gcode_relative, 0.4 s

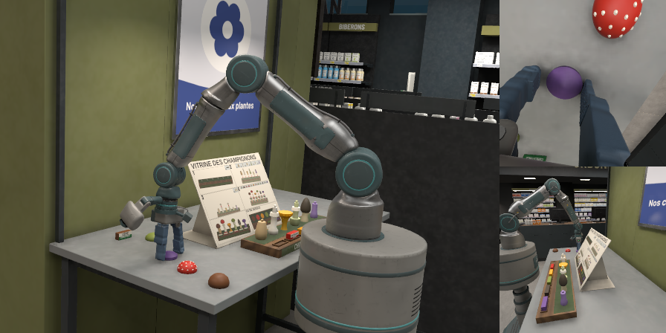R 561 165 14, 0 8 -100, 11 99 8, 66. Base. Camera -337 1403 569, 44 -88 -17, -89 -46 7

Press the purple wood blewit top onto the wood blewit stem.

G91 G1 X-0.4 Y-0.2 Z-2.1 A0.0 B0.0 C0.0 S43.3
